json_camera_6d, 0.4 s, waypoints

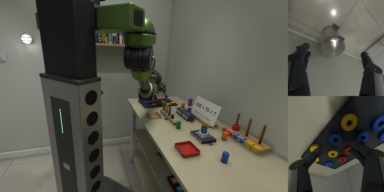R 151 29 1437, 0 84 54, -92 -21 32, 68, tips 0 -43 145, 12 42 147, -12 42 147. L -577 164 1550, -34 90 27, -66 -2 -75, 126, tips 0 75 145, 12 -74 147, -12 -74 147. Base. Camera 1292, 5 -95 -30
{"right": {"position": [0.151, 0.029, 1.437], "rotation": [-0.382, 0.496, -0.780, -0.924, -0.208, 0.321], "gripper": 0.068, "thumb": [0.000, -0.043, 0.145], "index": [0.012, 0.042, 0.147], "middle": [-0.012, 0.042, 0.147]}, "left": {"position": [-0.577, 0.164, 1.550], "rotation": [0.672, 0.440, -0.596, -0.656, -0.021, -0.755], "gripper": 0.126, "thumb": [0.000, 0.075, 0.145], "index": [0.012, -0.074, 0.147], "middle": [-0.012, -0.074, 0.147]}, "base": [0.000, 0.000, 0.000]}

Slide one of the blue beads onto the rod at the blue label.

{"right": {"position": [0.150, 0.063, 1.446], "rotation": [-0.389, 0.494, -0.778, -0.921, -0.209, 0.328], "gripper": 0.053, "thumb": [0.000, -0.035, 0.145], "index": [0.012, 0.034, 0.147], "middle": [-0.012, 0.034, 0.147]}, "left": {"position": [-0.577, 0.164, 1.550], "rotation": [0.672, 0.440, -0.596, -0.656, -0.021, -0.755], "gripper": 0.126, "thumb": [0.000, 0.075, 0.145], "index": [0.012, -0.074, 0.147], "middle": [-0.012, -0.074, 0.147]}, "base": [0.000, 0.000, 0.000]}
